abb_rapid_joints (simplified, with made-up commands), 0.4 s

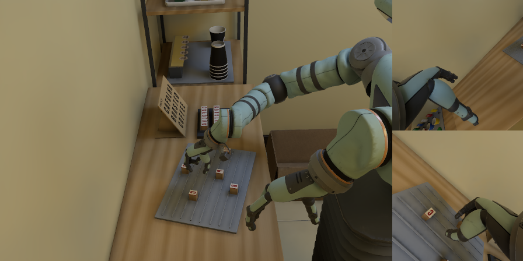R joints 57 35 -48 100 61 -111 107, 556 -116 79, -1 1 -100, 98 -22 -1, 18, tips 13 18 105, 13 61 106, 5 36 62. L joints 14 111 29 122 130 -94 73, 392 325 391, 0 0 -100, -100 0 0, 81, tips 13 10 103, 18 -89 104, 3 -89 105. Torso joints 239. Base. Camera 491 738 903, 6 -78 -62, -100 -3 -6
T_ROB_R: MoveAbsJ [56.5,34.8,-47.6,99.5,61.2,-111.1,106.7], v10, fine, tool0;
T_ROB_R: g_MoveTo 18.3;
T_ROB_R: Set_thumb [12.6,17.8,104.7];
T_ROB_R: Set_index [12.6,61.1,105.5];
T_ROB_R: Set_middle [5.2,36.4,61.9];
T_ROB_L: MoveAbsJ [14.2,111.1,28.6,121.9,129.8,-94.4,73.1], v10, fine, tool0;
T_ROB_L: g_MoveTo 80.6;
T_ROB_L: Set_thumb [12.7,10.3,103.3];
T_ROB_L: Set_index [17.8,-89.0,104.3];
T_ROB_L: Set_middle [3.4,-89.5,105.3];
Set_torso [238.6];
Set_base [0.0,0.0,0.0];

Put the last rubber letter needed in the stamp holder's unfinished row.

T_ROB_R: MoveAbsJ [61.0,26.5,-51.1,90.3,58.1,-110.7,110.2], v150, fine, tool0;
T_ROB_R: g_MoveTo 18.4;
T_ROB_R: Set_thumb [12.0,17.5,104.6];
T_ROB_R: Set_middle [5.2,36.5,62.1];
T_ROB_L: MoveAbsJ [14.2,111.2,28.6,122.0,129.9,-94.4,73.1], v10, fine, tool0;
Set_base [0.0,0.1,0.0];
